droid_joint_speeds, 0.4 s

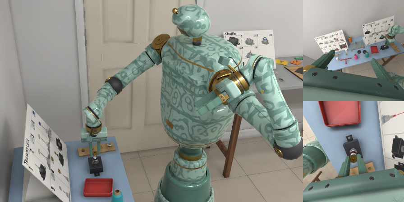R joints 56 14 -61 79 91 -121 -156, 491 -77 92, 0 -1 -100, 94 -35 0, 21. L joints 4 75 65 130 -117 119 -48, 321 393 540, 77 -26 -58, -53 -77 -36, 110. Torso joints 403. Base. Camera 923 1074 1075, -46 -73 -50, -86 50 5

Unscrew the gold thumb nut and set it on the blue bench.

[0.00, 0.00, 0.00, 0.01, -0.01, 0.00, 0.02, 0.68, 0.00, 0.00, 0.00, 0.00, 0.00, 0.00, 0.00, 0.00, 0.000, 0.000, 0.000, 0.000]
